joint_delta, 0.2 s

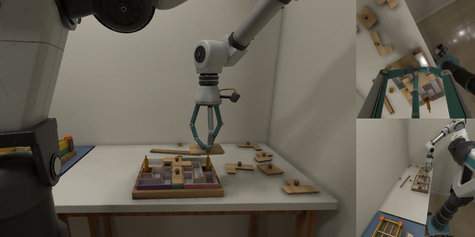R joints 47 124 -83 134 -95 53 89, 154 -449 150, 1 0 -100, -25 97 0, 8, tips 0 -10 199, 11 6 199, -8 5 199. Torso joints 499. Base. Camera -336 -196 382, 93 -29 -24, -30 -95 -1

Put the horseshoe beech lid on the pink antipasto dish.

R489461453527412474591496t500515495i480488491m519491492 B500500500
